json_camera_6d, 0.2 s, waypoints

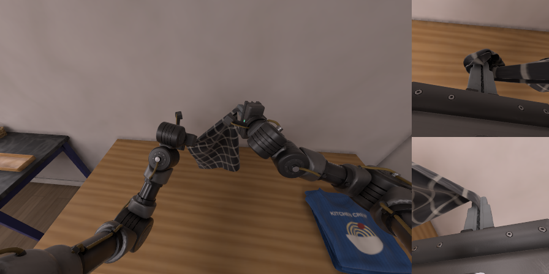R 127 -104 577, -14 -54 83, 9 -84 -54, 2. L -81 17 715, 15 12 98, 97 19 -17, 2. Base. Head 7 41. Camera 1648, 0 -75 -66
{"right": {"position": [0.127, -0.104, 0.577], "rotation": [-0.987, -0.001, -0.162, 0.088, -0.839, -0.536], "gripper": 0.002}, "left": {"position": [-0.081, 0.017, 0.715], "rotation": [0.209, -0.974, 0.088, 0.967, 0.192, -0.167], "gripper": 0.002}, "base": [0.000, 0.000, 0.000], "head": [0.122, 0.721]}

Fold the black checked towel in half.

{"right": {"position": [0.129, -0.106, 0.575], "rotation": [-0.986, -0.011, -0.169, 0.102, -0.838, -0.537], "gripper": 0.000}, "left": {"position": [-0.082, 0.019, 0.717], "rotation": [0.214, -0.972, 0.093, 0.968, 0.199, -0.153], "gripper": 0.000}, "base": [0.000, 0.000, 0.000], "head": [0.122, 0.721]}
